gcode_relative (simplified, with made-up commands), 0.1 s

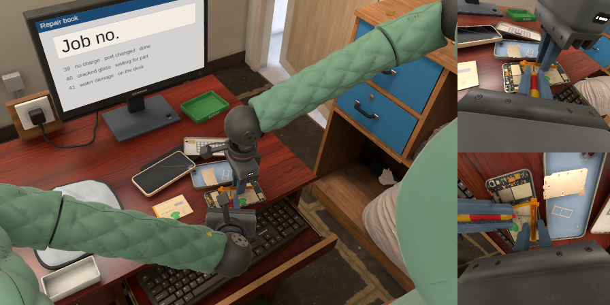R 639 -195 18, 0 0 -100, 98 -20 0, 18. L 608 -152 24, 79 -51 -34, -55 -84 0, 13. Base. Camera 95 211 824, 58 -40 -71, -53 -85 4

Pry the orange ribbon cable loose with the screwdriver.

T2 G91 G1 X0.4 Y0.3 Z0.4 A0.0 B0.0 C0.0 S0.0
